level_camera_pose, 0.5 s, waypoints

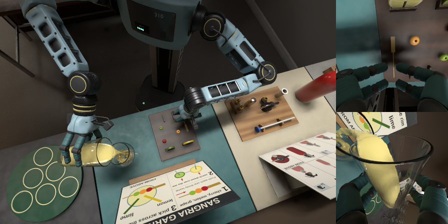R -242 529 37, -13 54 -83, -21 -83 -51, 65, tips 19 -40 131, 19 41 131, -19 40 131, -19 -39 131. L 122 743 230, 0 100 0, -97 0 -24, 13, tips 19 14 109, 19 -15 109, -19 -15 109, -19 15 109. Camera 795, 5 95 32, 100 -5 0
R440632259487554417479417449065t500500500i500500500m500500500r500500500 L531686308500600500403500476013t500500500i500500500m500500500r500500500

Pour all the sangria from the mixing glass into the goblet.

R441630259480551416490414450051t500530493i500455486m500456485r500544485
